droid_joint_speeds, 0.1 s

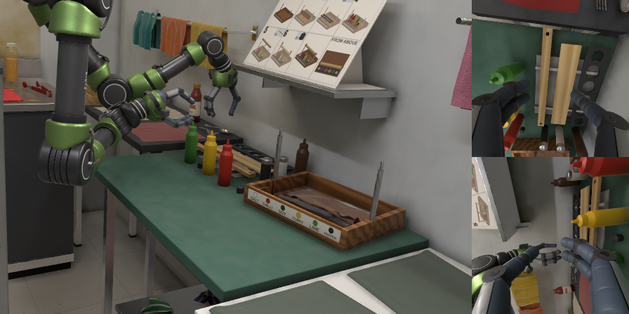R joints -53 -16 113 -124 -55 -75, 480 -2 205, 99 -1 -14, -14 0 -99, 34, tips 0 -26 146, 12 24 147, -12 25 146. L joints -14 31 95 -10 -88 -167, 659 99 171, -2 0 -100, 100 3 -2, 63, tips 0 41 146, 12 -39 147, -12 -39 146. Torso joints 608. Base. Camera -253 -1380 532, 53 80 -28, 84 -53 10

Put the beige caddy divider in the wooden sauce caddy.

[0.00, 0.00, 0.00, 0.00, 0.00, 0.00, 0.73, 0.000, 0.000, 0.000, 0.000, 0.000, 0.000, 0.000, 0.000, 0.000, 0.04, 0.08, -0.63, 0.01, 0.55, 0.06, 0.50, 0.000, 0.000, 0.000, 0.000, 0.000, 0.000, 0.000, 0.000, 0.000, 0.000, 0.000, 0.000, 0.00]
